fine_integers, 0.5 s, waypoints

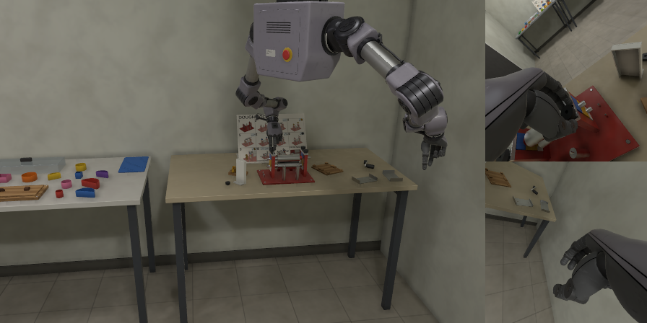R 321 -385 312, 0 0 -100, 94 34 0, 36, tips 15 21 125, 23 72 126, 5 72 125, -11 40 66, -27 38 59. L 301 460 162, 0 0 -100, 50 87 0, 25, tips 15 -27 124, 22 -67 125, 5 -67 125, -12 -42 57, -28 -39 51. Base. Camera -1059 -1083 822, 57 75 -34, 80 -60 0
32129,-38545,31216,-18050,-25706,-33,3566,1511,2144,12467,2271,7183,12551,500,7237,12519,-1133,4026,6567,-2710,3785,5917,30088,45952,16173,8130,30337,50,2507,1509,-2680,12373,2224,-6681,12519,500,-6694,12484,-1169,-4215,5658,-2756,-3929,5097,0,0,0

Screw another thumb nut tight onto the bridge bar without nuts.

32119,-38574,31170,-18054,-25706,-18,3571,1519,2144,12471,2282,7177,12553,500,7220,12514,-1150,4024,6576,-2717,3783,5926,29960,45731,16173,-10046,29780,1,3373,1509,-2208,12369,2313,-7164,12516,500,-7103,12482,-1156,-4025,6485,-2733,-3797,5838,-12,18,1
